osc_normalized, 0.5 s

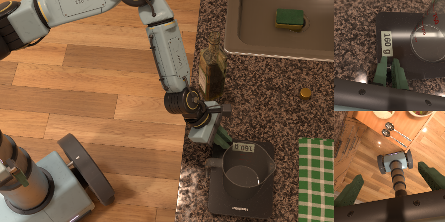R 422 3 422, 0 0 -100, 0 -100 0, 110. L 494 536 44, 50 31 -80, 51 -86 -1, 11. Camera 860 122 1314, -38 24 -89, 61 79 -5

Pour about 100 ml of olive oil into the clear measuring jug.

[0.000, 0.000, 0.000, 0.000, 0.000, 0.000, -1.00, -0.265, -0.043, 0.212, 0.258, -0.178, 0.293, 0.46]
